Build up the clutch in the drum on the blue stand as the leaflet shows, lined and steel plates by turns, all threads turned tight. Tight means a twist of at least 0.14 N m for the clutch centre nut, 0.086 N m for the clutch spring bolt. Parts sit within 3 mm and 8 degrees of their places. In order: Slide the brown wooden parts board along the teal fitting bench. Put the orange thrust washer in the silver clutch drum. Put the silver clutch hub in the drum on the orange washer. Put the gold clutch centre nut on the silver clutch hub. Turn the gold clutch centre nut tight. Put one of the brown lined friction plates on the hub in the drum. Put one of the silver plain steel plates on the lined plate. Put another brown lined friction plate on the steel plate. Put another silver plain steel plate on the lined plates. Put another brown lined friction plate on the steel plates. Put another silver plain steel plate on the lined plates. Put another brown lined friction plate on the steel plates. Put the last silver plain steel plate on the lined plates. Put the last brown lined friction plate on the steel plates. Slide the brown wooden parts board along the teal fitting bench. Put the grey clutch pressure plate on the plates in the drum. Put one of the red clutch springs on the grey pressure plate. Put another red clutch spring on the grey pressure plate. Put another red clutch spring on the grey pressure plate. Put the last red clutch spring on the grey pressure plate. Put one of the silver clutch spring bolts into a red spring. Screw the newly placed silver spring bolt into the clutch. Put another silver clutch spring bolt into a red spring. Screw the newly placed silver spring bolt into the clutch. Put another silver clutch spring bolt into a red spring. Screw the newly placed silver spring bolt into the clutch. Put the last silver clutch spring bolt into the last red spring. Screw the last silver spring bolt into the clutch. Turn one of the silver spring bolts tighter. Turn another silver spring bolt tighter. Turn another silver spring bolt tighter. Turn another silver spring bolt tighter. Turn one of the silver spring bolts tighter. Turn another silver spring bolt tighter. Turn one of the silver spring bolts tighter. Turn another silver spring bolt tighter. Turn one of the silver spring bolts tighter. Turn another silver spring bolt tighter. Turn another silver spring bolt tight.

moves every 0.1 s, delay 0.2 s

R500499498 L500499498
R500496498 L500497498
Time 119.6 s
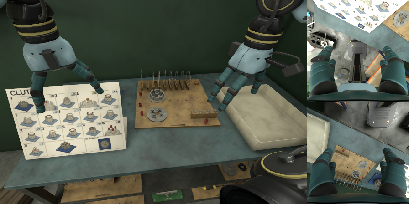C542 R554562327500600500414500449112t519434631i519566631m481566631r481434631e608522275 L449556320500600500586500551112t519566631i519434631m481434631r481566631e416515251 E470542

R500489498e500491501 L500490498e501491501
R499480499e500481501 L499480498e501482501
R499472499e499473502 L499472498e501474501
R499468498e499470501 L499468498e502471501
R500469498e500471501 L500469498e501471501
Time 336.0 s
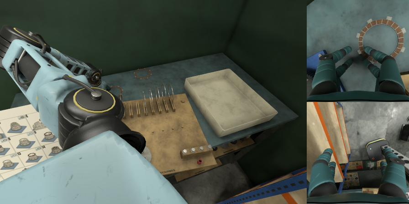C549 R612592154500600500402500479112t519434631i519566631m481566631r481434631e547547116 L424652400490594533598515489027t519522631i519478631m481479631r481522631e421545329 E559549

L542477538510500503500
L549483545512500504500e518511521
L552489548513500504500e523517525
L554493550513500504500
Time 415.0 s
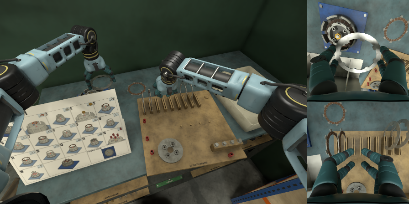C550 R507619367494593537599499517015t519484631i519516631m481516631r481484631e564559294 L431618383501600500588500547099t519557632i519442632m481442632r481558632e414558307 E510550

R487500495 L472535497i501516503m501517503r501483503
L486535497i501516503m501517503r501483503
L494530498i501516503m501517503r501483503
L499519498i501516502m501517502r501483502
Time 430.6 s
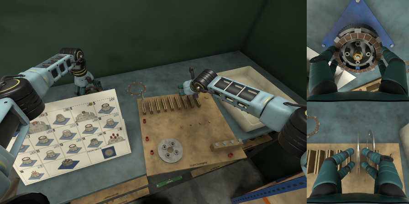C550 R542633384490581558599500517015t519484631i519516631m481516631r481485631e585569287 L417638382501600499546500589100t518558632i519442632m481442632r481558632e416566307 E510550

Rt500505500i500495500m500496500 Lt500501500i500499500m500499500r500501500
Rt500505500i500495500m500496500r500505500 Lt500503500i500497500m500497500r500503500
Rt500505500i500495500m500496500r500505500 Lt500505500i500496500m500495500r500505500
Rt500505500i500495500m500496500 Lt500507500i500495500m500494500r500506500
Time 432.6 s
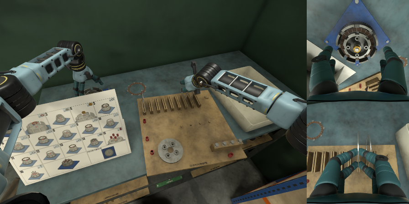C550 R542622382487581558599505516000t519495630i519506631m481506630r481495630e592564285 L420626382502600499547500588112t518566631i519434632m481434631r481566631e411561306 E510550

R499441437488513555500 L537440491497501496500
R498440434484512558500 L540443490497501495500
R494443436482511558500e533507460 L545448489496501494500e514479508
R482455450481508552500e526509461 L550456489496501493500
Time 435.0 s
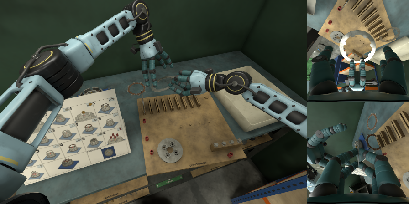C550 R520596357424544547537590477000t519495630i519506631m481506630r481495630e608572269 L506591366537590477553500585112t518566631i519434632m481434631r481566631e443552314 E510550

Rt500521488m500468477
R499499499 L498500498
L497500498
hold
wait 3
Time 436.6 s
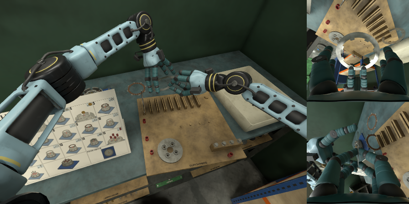C550 R520596357424544547537590477000t519495630i519506631m481506630r481495630e608572269 L509600364537590476553501585112t518566631i519434632m481434631r481566631e444557314 E510550

hold
hold
Lt500488500i500511500m500512500r500488500
hold
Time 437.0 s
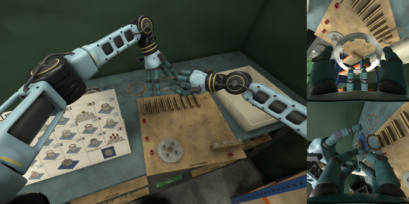C550 R520596357424544547537590477000t519495630i519506631m481506630r481495630e608572269 L510601363537590476553501585112t518566631i519434632m481434631r481566631e444557314 E510550

Lt500489499i500510499
Lt500501500i500499500m500499500r500502500
Lt500496502i500506502m500507503r500495502
Lt500491503i500514504m500515504r500487504
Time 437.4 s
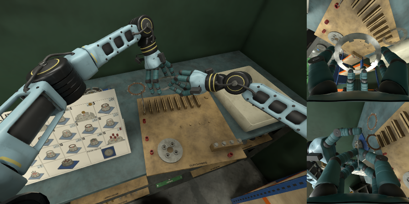C550 R520596357423544547537590477000t519495630i519506631m481506630r481495630e608572269 L510601363537590476553501585102t519559630i519441631m481440630r481559631e444557314 E510550

Lt500488503i500518504m500519504r500482504
hold
Lt500489502i500516503
Lr500484502
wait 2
R499499499t500511495i500481489m500482490r500517490 L499499498
R499498499t500501500i500501500m500499500r500499500
Rt500498500i500502500m500502500r500498500
R500498498t500496500i500504500m500504500r500496500
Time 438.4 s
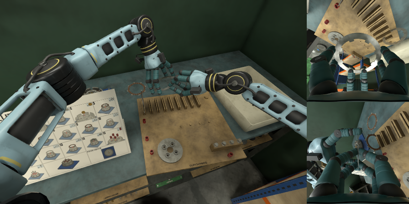C550 R520596357423544547537590477000t519495631i519507631m481507630r481495630e608572269 L510601363537590476553501585099t519558632i519442632m481441632r481558632e444557314 E510550

R507495494t500492500i500507500m500508500r500492500
R516491488t500491500i500508500m500509500r500491500 L498499499
R525486482501500498500t500494500i500505500m500506500r500494500 L489500501502501501500
R527485479502499494500m500502500 L477502503503502502500
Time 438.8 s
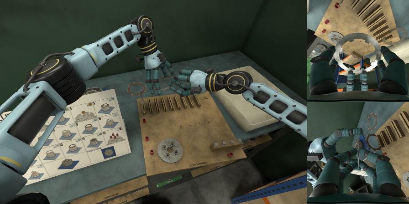C550 R521595356424544547537590477007t519489631i519512631m481512631r481489631e609572268 L510601363537590476553501585099t519558632i519442632m481441632r481558632e444557314 E510550

R507496486504496483500 L461504506504503504500
R481512497506494471500 L447505508505504505500
R458526509507491462500 L438506511506504506500
R446533515507490457500 L434507512506504507500
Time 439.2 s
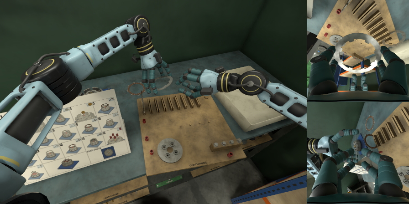C550 R527592352427549547546587480015t519485631i519516631m481516631r481485631e612568266 L502601365535591478554499584099t519558632i519442632m481441632r481558632e437557314 E510550

R443534517507488456500 L433507512506504507500
R444534516506487457500 L434507511506505507500
R446533516505486458500 L435506511506505508500
R447533515503486460500 L435507511506505508500
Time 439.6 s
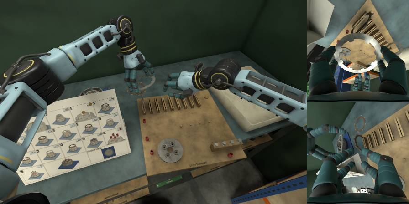C550 R512603356448574544580560493015t519485631i519516631m481516631r481485631e595562283 L483604369528595483558498581099t519558632i519442632m481441632r481558632e426557312 E510550

R450531514502486462500 L435508511506505508500t498489502i501516503m501518503r501484503
R454528513500487466500 L435509511506505508500i501516503m501518503r501484503
R462521509500489472500 L436512511506505508500i501516502m501518503r501484502
R472515506500491479500 L438517510506505508500i501516502m501518503r501484502
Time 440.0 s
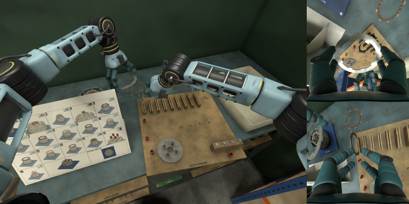C550 R497614361476589540597523508015t519485631i519516631m481516631r481485631e567559293 L463607373520597488563497578099t519558632i519442632m481441632r481558632e418557310 E510550

R483509502500494487500 L440522510506504508500i501516502m501518503r501484502
L443527510505504507500i501515502m501518503r501484502
L445532510505504507500i501515503m501518503r501484503
L448537509505504507500i501515503m501518503r501484503
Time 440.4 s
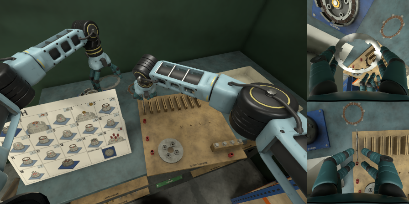C550 R489619364493592538599501517015t519485631i519516631m481516631r481485631e551558293 L443612377512599493567498575099t519558632i519442632m481441632r481558632e413558307 E510550

L451541508505504507500i501515503m501518503r501484503
L454543507505503506500i501516502m501518503r501484502
L462538506504503505500i501516502m501518503r501484502
R501499498 L471530504503502504500i501516502m501518503r501484502
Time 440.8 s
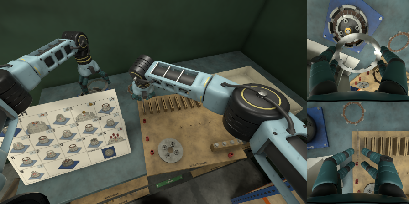C550 R488620364494592538598500517015t519485631i519516631m481516631r481485631e550558293 L427624380505600497570499572099t519558632i519442632m481441632r481558632e412562306 E510550

L483519501i501515502m501518503r501484502
L492509500i501515503m501518503r501484503
L497503498501500502500i501515503m501518503r501484503
Li501515503m501518503r501484503
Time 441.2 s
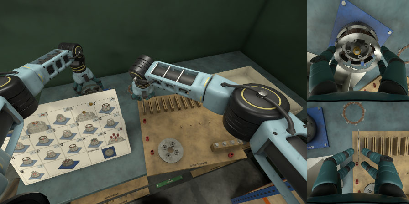C550 R488620364494592538598500518015t519485631i519516631m481516631r481485631e550558293 L417634382501600499572500570099t519558632i519442632m481441632r481558632e414564306 E510550

Li501515502m501518503r501484502
L501499498i501515502m501518503r501484502
Li501515502m501518503r501484502
Li501515502m501519503r501484502
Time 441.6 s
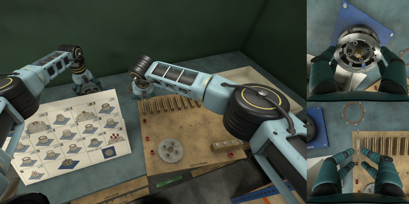C550 R488620364494592538598500517015t519485631i519516631m481516631r481485631e550558293 L417634382500600500571500570099t519558632i519442632m481441632r481558632e414565306 E510550

R502499498 Li501515503m501519503r501484503
Li501515503m501518503r501484503
Li501515503m501518503r501484503
R502499498 Li501515502m501518503r501484502
Li501515502m501519503r501484502
Li501515502m501519503r501484502
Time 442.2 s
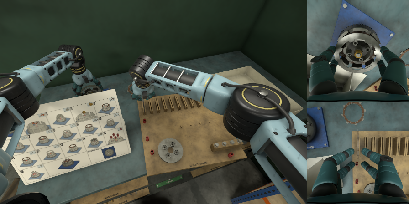C550 R488620363493592538598500518015t519485631i519516631m481516631r481485631e550558293 L417634382500600500571500570099t519558632i519442632m481441632r481558632e414565306 E510550

Li501515502m501518503r501484502
Li501515502m501518503r501484502
R501504500 L501502498i501515503m501518503r501484503
R501512503 L501508499i501515503m501519503r501485503
R500519506 L501511499i501515503m501519503r501485503
R499522508 Li501515502m501519503r501484502
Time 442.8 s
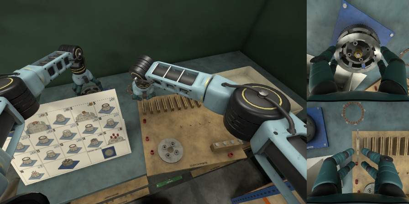C550 R488621364494592538598500517015t519485631i519516631m481516631r481485631e549559293 L417635382500600500571500570099t519558632i519442632m481441632r481558632e414565307 E510550

R499522507 L501504498i502515502m502518503r502484502
R499521507 Li502515502m502518503r502484502
R500516504 Li502515502m502519503r502484502
R501510502 Li502515502m502519503r502484503
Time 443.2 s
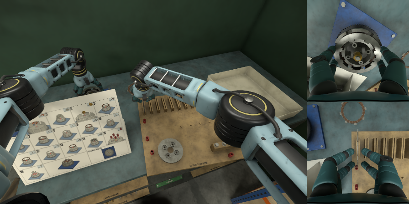C550 R488628367494593537598500517015t519485631i519516631m481516631r481485631e544563291 L417638383500600500571500570099t519558632i519442632m481441632r481558632e416566307 E510550

Li502515502m502519503r502484503
Li502515503m502518503r502484503
Rt500504500i500495500m500496500r500504500 Lt499495501i501507502m501509502r501492502
Lt500499500i500499500m500499500r500500499
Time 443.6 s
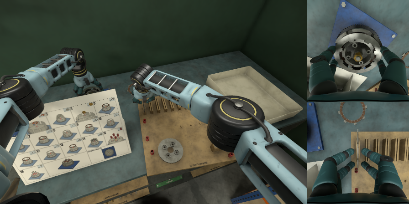C550 R488631368494593537598500518015t519485631i519516631m481516631r481485631e542565290 L417638383500600500571500570099t519558632i519442632m481441632r481558632e416566307 E510550

Rt500504500i500495500m500496500 Lt500502500i500498500m500498500r500502500
Rt500504500i500495500m500496500r500504500 Lt500504500i500496500m500496500r500504500
Rt500504500i500495500m500496500r500504500 Lt500505501r500504501
Rt500504500i500495500m500496500r500504500
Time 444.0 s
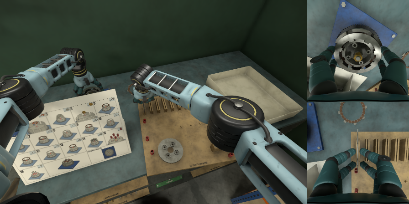C550 R488631368494592538598500518005t519489631i519511631m481512631r481489631e542565290 L417638383500600500571500570105t519560631i519439632m481438632r481560632e416566307 E510550

R501499498t500505500i500495500m500496500r500504500 Lr500502500
Rt500499500i500499499m500496500r500504500
Rt500501500i500498499m500499500r500501500
Rt500509495i500484492m500487493r500513493 Lt500501499i500499500r500501500
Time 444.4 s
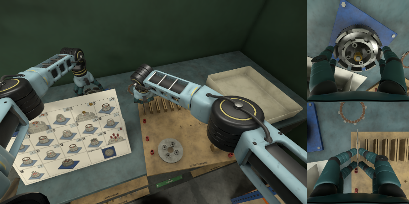C550 R488631368494592538598500517000t519492632i519508632m481508631r481492631e541565291 L417638383500600500571500570111t519564632i519437632m481436632r481563632e416566307 E510550

Rt500519490i500472483m500475484r500525484 Li500498499m500499500r500502499
Rt500524485i500464474m500467476r500533476 Lt500502499i500498499
Ri500466475m500468477 Li500498499
Rm500469478 Lm500499500
Rt500522487r500531478 Lr500501500
Li500499500
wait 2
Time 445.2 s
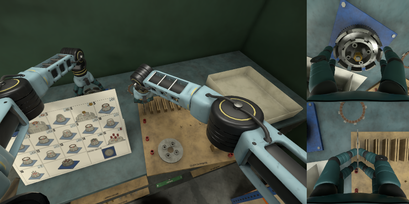C550 R488631368494592538598500517000t519494630i519506631m481506630r481494630e541565290 L417638383500600500571500570112t519566631i519434631m481434631r481566631e416566307 E510550

hold
L502498498
L503498497
hold
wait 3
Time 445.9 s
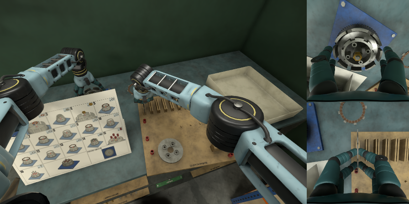C550 R488631368494592538598500517000t519494630i519506631m481506630r481494630e541565290 L417637383500600500571500570112t519566631i519434631m481434631r481566631e416566307 E510550

R501487498 L502486498
R502475498500500501500 L502472498
R505462496501502503500 L506454497500500499500
R510455491501503508500 L511442496499499498500
R521456484501507517500 L523438495498498497500
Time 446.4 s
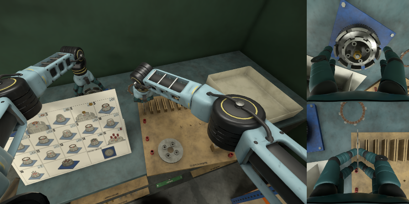C550 R488627368493592538599500517000t519494630i519506631m481506630r481494630e544562291 L418633383500600500571500570112t519566631i519434631m481434631r481566631e413563306 E510550

R533462476501511526500 L535441495496497495500
R543467470501514534500 L550452497495496494500
R548470465500515539500 L560463498494495492500
R550471463498515541500 L566474498494495491500
